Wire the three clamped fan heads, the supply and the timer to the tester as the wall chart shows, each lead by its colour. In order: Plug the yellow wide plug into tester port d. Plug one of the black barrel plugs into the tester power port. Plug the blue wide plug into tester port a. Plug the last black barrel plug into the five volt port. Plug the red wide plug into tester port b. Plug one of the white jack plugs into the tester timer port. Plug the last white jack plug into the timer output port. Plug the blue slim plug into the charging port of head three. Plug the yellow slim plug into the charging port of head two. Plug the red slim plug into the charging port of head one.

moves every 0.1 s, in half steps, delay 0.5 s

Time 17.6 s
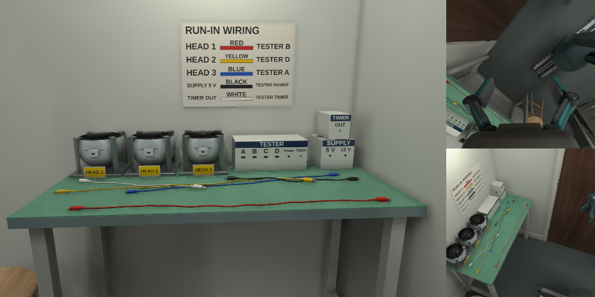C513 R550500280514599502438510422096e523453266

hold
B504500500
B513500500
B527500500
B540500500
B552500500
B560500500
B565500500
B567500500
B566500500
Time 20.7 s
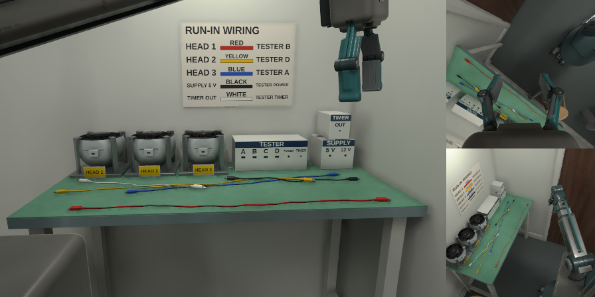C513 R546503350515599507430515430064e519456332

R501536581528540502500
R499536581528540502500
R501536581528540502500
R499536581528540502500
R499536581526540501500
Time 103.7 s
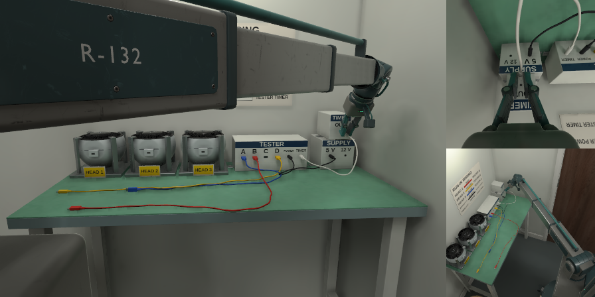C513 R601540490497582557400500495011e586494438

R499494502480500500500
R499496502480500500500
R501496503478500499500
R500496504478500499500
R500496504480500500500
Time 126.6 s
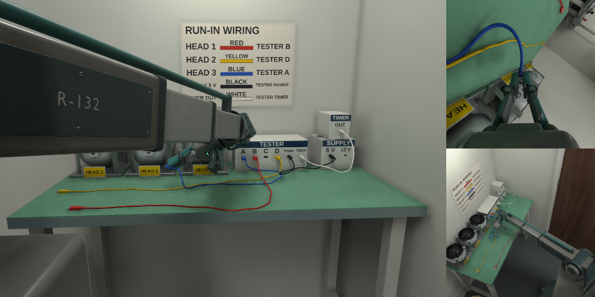C513 R462559460412547510455427448007e502528432

R537496515482534529500
R538496513484534530500
R540496514486536531500
R539496515488536532500
R538496517490534533500
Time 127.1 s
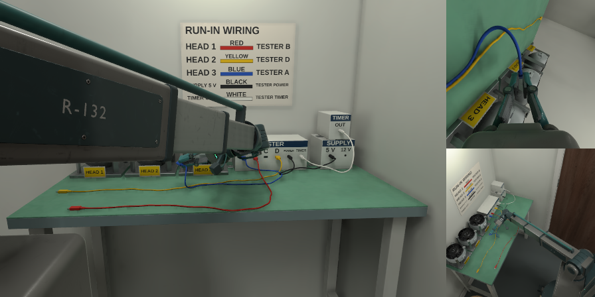C513 R470558463409533527460413471007e511534426

R534494522491534533500
R530496527494534532500
R521498531496532529500
R516498533497526525500
R508498530498520519500
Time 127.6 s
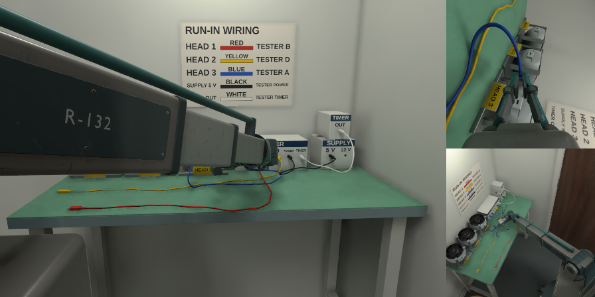C513 R478557466413517546476404490007e516540419

R504498526498514514500
R502500516500510509500
hold
R499500502
R500500500500500500500
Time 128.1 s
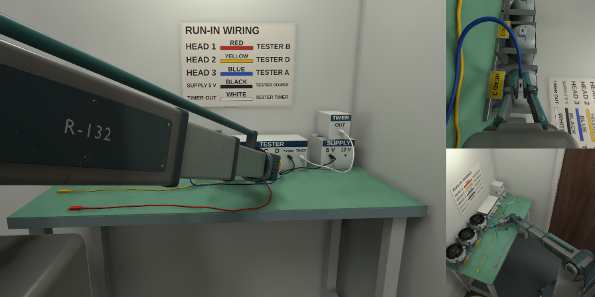C513 R483557472423502564495400497007e516548415

hold
hold
hold
R505500502
R511500505
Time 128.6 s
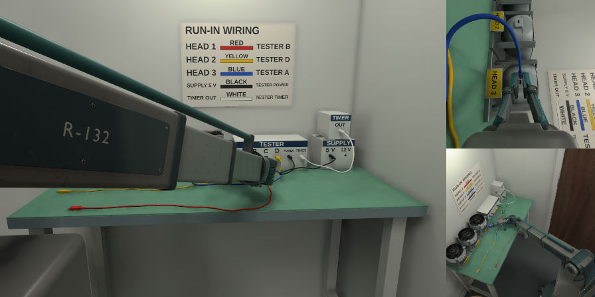C513 R483557475427498568500400497007e514550415

R515500511498500499500
R514502513
R508500517
R503502517
R501500518
R499500517
R498500519
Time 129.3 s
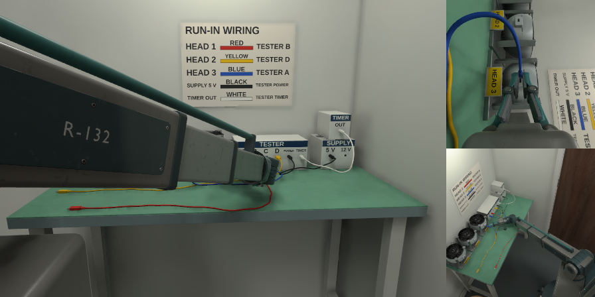C513 R484557475427498568500400497007e515550416

R499500522
R499500526
R498500528
hold
hold
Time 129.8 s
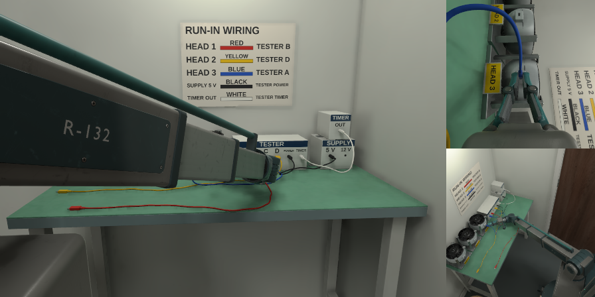C513 R485557479426499568500400498007e517550419

R498500514
R499500508
R499500502
R499500497
R497500497
